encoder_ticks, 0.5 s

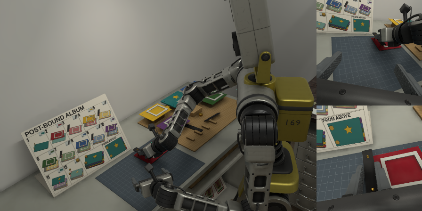R joints 58 14 -95 86 10 -95 -69, 515 -86 51, 69 -39 -62, -49 -87 0, 23. L joints -4 9 11 114 -110 76 -61, 425 147 126, 50 -78 -37, -84 -54 0, 110. Torso joints 465. Base. Camera 134 1005 973, 22 -83 -51, -97 -21 -8
2705,2203,967,3029,2159,969,1265,23,1997,2146,2178,3341,794,2914,1358,110,465,0,0,2048

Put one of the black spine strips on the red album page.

2700,2200,964,3019,2155,976,1268,9,1997,2146,2178,3341,794,2914,1358,110,465,0,0,2048
